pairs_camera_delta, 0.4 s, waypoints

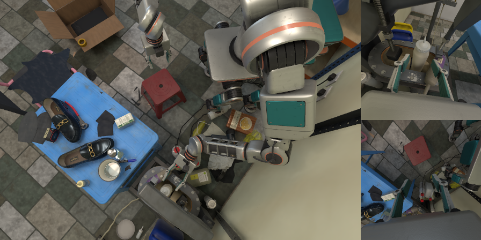R -93 -263 954, 1 23 97, 94 -34 7, 70. L -44 319 1081, -50 79 36, -81 -57 15, 69. Camera 1550, 0 -23 -97

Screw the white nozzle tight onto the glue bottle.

R: position x=+0 y=+0 z=+0 rotation rx=+0.0 ry=-0.1 rz=+0.0 | L: position x=+32 y=-61 z=-33 rotation rx=-0.3 ry=-0.2 rz=-0.1
